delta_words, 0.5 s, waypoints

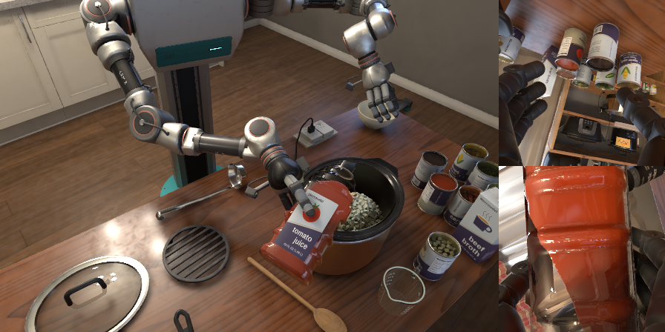R 132 559 445, 41 20 -89, 23 92 31, 82, tips 0 -50 145, 23 49 146, 0 49 146, -23 49 146. L 436 582 880, 48 74 -47, 56 16 82, 75, tips 0 47 145, 23 -45 146, 0 -46 146, -23 -46 146. Base. Camera 825, 1 68 73, 100 -1 0

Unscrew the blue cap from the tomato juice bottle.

R right 14 up 2 away 3 tipnear 5 tipleft 4 close 14t500530496i500478498m500477498r500477498 L right 2 up 16 near 1 tipnear 4 tipright 4 close 1t500500500i500500500m500500500r500500500 B500500500
